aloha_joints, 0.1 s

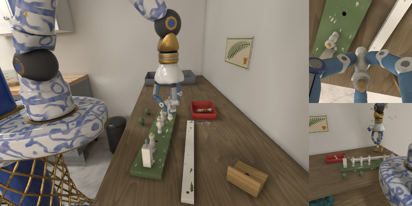R joints 20 24 25 115 -15 44 28, 466 0 177, 0 -1 -100, 97 -26 0, 13, tips 0 -14 145, 14 8 145, -12 7 146. Torso joints 583. Base. Camera 448 -472 391, -6 92 -38, 100 4 -6
[0.357, 0.416, 0.431, 2.013, -0.257, 0.762, 0.488, 0.09, 0.000, -0.014, 0.145, 0.014, 0.008, 0.145, -0.012, 0.007, 0.146, 0.583, 0.000, 0.000, 0.000]

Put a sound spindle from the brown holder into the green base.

[0.309, 0.385, 0.437, 2.171, -0.270, 0.641, 0.534, 0.00, 0.000, -0.006, 0.142, 0.003, 0.002, 0.139, -0.001, 0.000, 0.140, 0.582, 0.000, 0.000, 0.000]
